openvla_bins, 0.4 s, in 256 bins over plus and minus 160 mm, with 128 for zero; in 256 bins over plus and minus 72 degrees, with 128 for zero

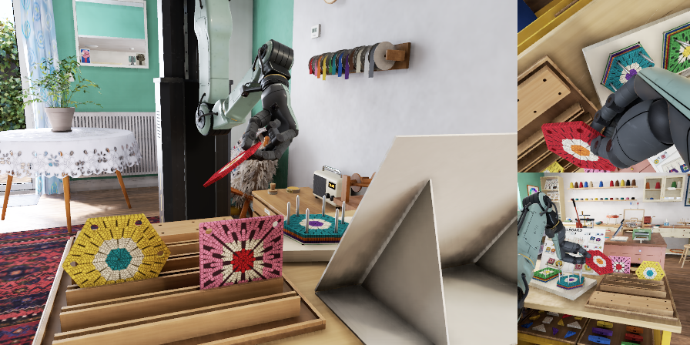R -15 -50 781, -54 55 -64, 63 77 14, 1, tips 20 45 148, 31 65 150, 8 66 150, -13 51 68. Camera 304, 2 -98 -20

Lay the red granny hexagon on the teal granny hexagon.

186 143 145 116 76 155 0 128 128 128 128 128 128 128 128 128 128 128 128
